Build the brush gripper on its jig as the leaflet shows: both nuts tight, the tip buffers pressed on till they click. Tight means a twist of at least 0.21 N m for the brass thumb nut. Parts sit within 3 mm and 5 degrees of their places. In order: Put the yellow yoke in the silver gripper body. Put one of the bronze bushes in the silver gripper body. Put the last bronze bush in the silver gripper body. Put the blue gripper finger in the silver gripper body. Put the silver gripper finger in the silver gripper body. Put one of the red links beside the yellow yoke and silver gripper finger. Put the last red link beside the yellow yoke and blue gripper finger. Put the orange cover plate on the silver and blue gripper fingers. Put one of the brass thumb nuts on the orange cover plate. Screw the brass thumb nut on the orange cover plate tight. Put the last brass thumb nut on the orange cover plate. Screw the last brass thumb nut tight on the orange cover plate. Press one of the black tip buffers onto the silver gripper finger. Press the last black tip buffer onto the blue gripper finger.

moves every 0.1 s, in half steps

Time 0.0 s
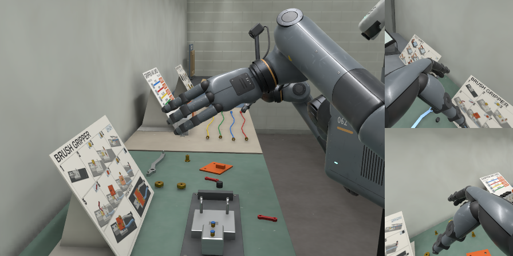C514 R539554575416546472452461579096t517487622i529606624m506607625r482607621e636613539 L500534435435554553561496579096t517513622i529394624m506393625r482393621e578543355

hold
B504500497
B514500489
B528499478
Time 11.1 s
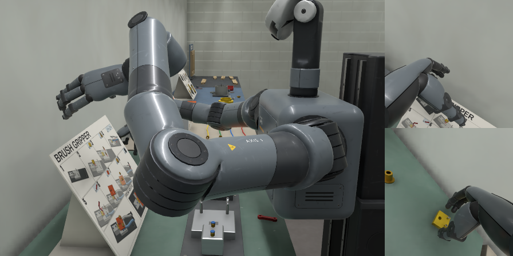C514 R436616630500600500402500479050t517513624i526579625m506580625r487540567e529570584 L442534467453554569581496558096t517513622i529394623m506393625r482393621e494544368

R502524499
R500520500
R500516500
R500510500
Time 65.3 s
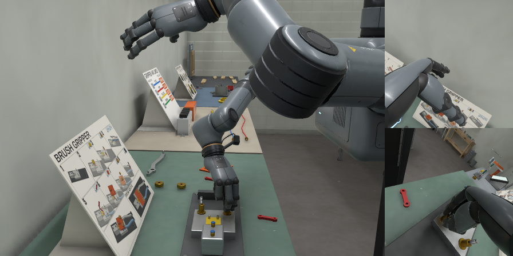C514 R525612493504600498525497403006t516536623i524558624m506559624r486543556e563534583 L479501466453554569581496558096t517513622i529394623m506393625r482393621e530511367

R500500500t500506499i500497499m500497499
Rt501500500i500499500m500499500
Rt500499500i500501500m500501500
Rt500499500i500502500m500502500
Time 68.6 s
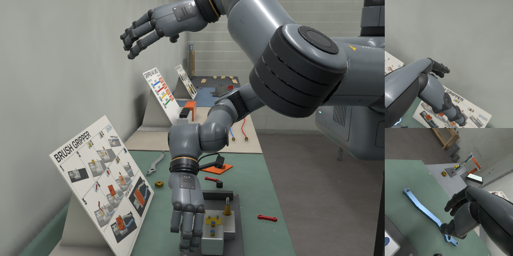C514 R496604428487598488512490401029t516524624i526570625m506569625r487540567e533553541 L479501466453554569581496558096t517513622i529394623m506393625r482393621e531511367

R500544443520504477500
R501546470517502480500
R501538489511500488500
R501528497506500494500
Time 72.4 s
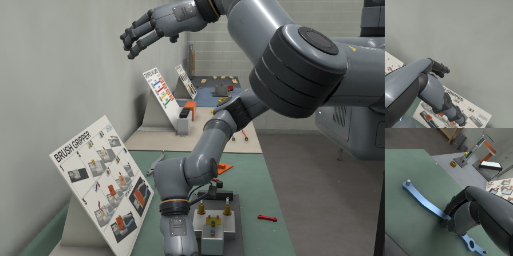C514 R495622423501600500509500400010t516534623i525560625m506560624r487540560e531556523 L479501466453554569581496558096t517513622i529394623m506393625r482393621e531511367

R500496500
R500484500
R500468500499498503500r500501499
R501452504492494509500
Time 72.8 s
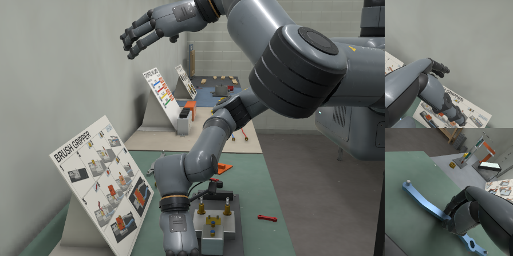C514 R495619423500600500509500400010t516534623i525560625m506560624r487541558e530555524 L478501466453554569581496558096t517513622i529394623m506393625r482393621e531511367

R504438507488488514500
R506426513483484518500
R508418518481480521500
R512418532486476521500
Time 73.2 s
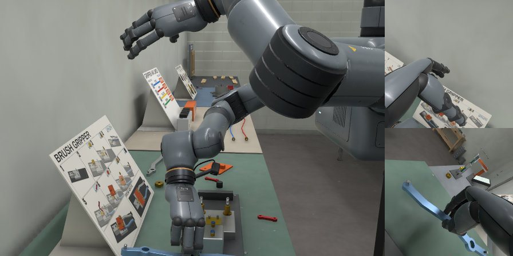C514 R496604425487598488521490403010t516534623i525560625m506560624r487542557e530552534 L479501466453554570581496558096t517513622i529394623m506393625r482393621e531511367

R516424543490474522500e502466565
R519440559494472521500
R524458568497468518500
R526476574502468514500
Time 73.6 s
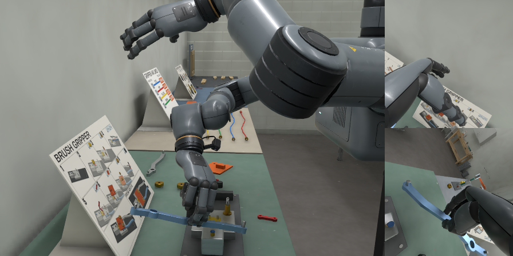C514 R500591436475594479543491410010t516534623i525560625m506560624r487542557e532546548 L479501466453554570581496558096t517513622i529394623m506393625r482393621e531511367

R526492574508468512500
R523498570512466511500
R522500568513466508500
R522500567515466508500
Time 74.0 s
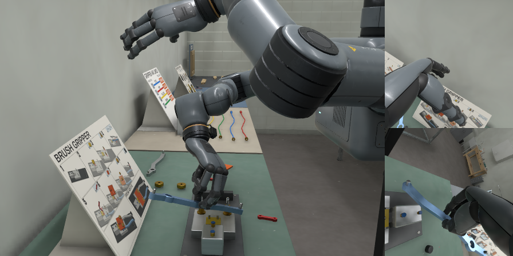C514 R506589451471593479563502423010t516534623i525560625m506560624r487542557e536541559 L479501466453554570581496558096t517513622i529394623m506393625r482393621e531511367

R521500565516466505500
R520500563516466505500
R520500563516466505500
R521500565516468505500e509468522
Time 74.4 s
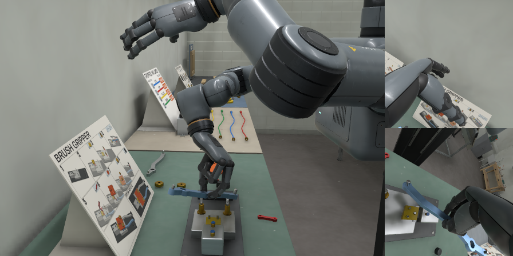C514 R510589465471594482580513442010t516534623i525560625m506560624r487542557e539536564 L479501466453554569581496558096t517513622i529394623m506393625r482393621e531511367

R523500564516468503500
R522500567518466503500
R522500568519466500500
R523500572518468496500
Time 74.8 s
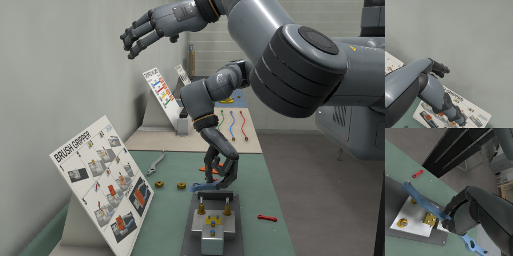C514 R515589479472595486591521465010t516534623i525560625m506560624r487542557e542530569 L479501466453554569581496558096t517513622i529394623m506393625r482393621e531511367

R522500575519470494500
R524500581520470489500
R527500584518470486500
R527504588517472482500
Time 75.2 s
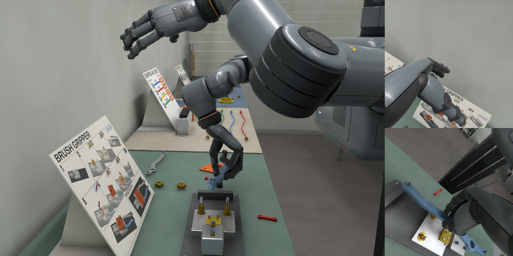C514 R521589496481598493598518489010t516534623i525560625m506560624r487542557e546526574 L479501466453554570581496558096t517513622i529394623m506393625r482393621e531511367

R527512588516474478500
R523526577512478477500
R517536560508484479500e511504509
R509538535504490486500e502510499
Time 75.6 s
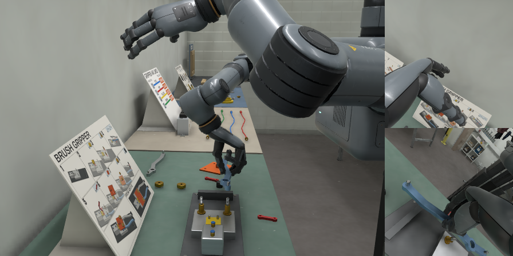C514 R527595512497600499600503506010t516534623i525560625m506560624r487542557e550526577 L479501466453554569581496558096t517513622i529394623m506393625r482393621e531511367

R502532514502494493500e497510497
R501518502e494508494
R500504500502500499500e497504497
hold
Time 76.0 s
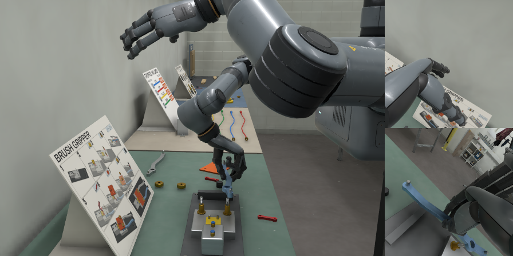C514 R527599514500600499600500509010t516534623i525560625m506560624r487542557e550527577 L478501466453554569581496558096t517513622i529394623m506393625r482393621e531511367

hold
R501506497502500499500
R501514496
R501524496504498499500
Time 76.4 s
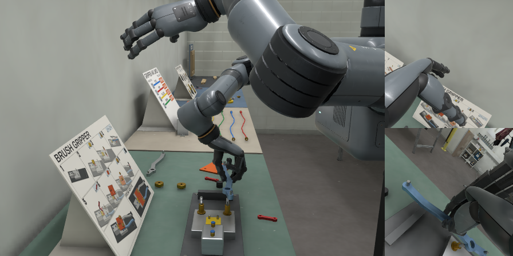C514 R527601514500600501600500509010t516534623i525560625m506560624r487542557e549529576 L479501466453554569581496558096t517513622i529394623m506393625r482393621e531511367

R503532495
R503532497503500501500t503526490i499485494r500501499
R502526499
R500514500
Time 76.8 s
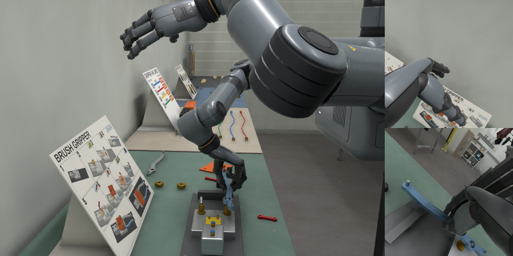C514 R528607513500600503600499509010t516533623i525560625m506560624r486543556e548532574 L479501466453554569581496558096t517513622i529394623m506393625r482393621e531511367

hold
hold
hold
R500500500
R498502501498502501500
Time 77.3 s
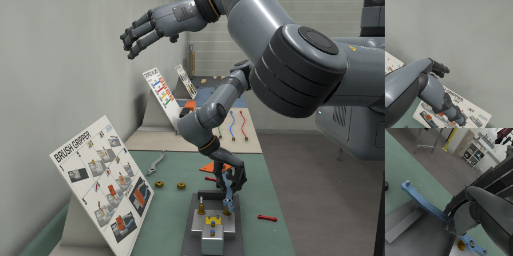C514 R527608513500600502600500509010t516533623i525560625m506560624r486543556e548533574 L479501466453554569581496558096t517513622i529394623m506393625r482393621e531511367

R500504500
R502502499
R504502501
hold
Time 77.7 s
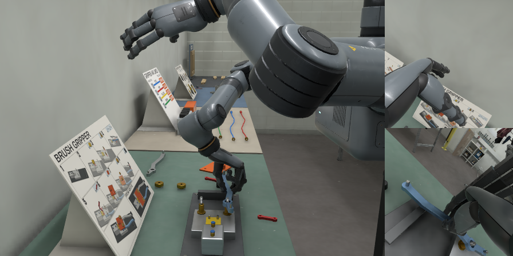C514 R528609513500600502600500508010t516533623i525560625m506560624r486543556e549533575 L479501466453554569581496558096t517513622i529394623m506393625r482393621e531511367

R501500502
R499502503
R498502501
R499502498
